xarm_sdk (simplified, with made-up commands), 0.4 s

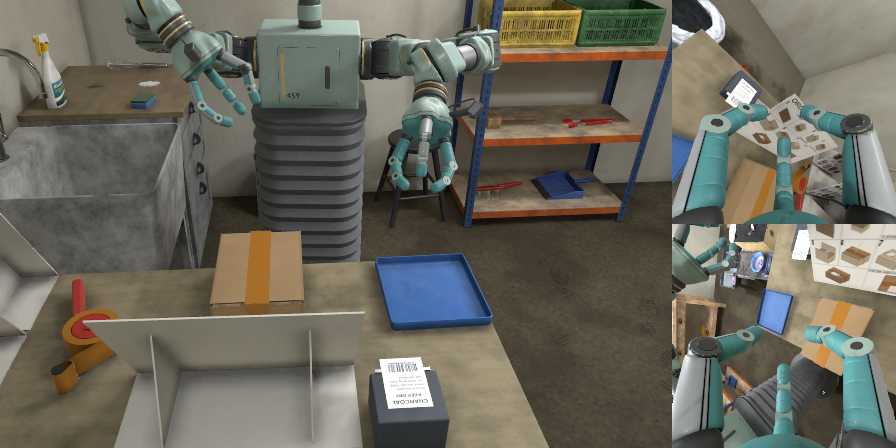R 638 -89 1318, 16 62 -77, -17 -75 -64, 55, tips 0 -36 146, 31 17 147, -31 18 147. L 769 227 1245, 81 -15 -57, 56 -10 82, 44, tips 0 30 146, 26 -15 147, -26 -15 147. Base. Camera 1638 90 1695, -85 0 -53, -1 100 0
right.set_servo_cartesian([638.0, -89.2, 1317.8, -140.2, -0.6, -13.5])
right.set_gripper_position(330)
right.move_thumb(0.0, -35.6, 146.5)
right.move_index(30.7, 17.5, 146.7)
right.move_middle(-31.0, 17.8, 146.6)
left.set_servo_cartesian([769.5, 227.5, 1245.5, 124.5, 0.2, 79.9])
left.set_gripper_position(261)
left.move_thumb(0.0, 29.9, 146.4)
left.move_index(25.8, -14.9, 146.8)
left.move_middle(-25.7, -14.8, 146.8)
base.move(0.0, 0.0, 0.0)

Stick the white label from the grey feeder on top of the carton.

right.set_servo_cartesian([661.1, -99.7, 1304.8, -140.1, 0.5, -13.6])
right.set_gripper_position(331)
right.move_thumb(0.0, -35.8, 146.5)
right.move_index(31.1, 17.5, 146.7)
right.move_middle(-31.0, 17.6, 146.7)
left.set_servo_cartesian([790.7, 216.6, 1232.6, 125.6, 0.0, 79.9])
left.set_gripper_position(264)
left.move_thumb(0.0, 30.4, 146.6)
left.move_index(26.5, -15.1, 146.9)
left.move_middle(-25.8, -15.4, 147.1)
base.move(1.1, -0.7, 0.0)
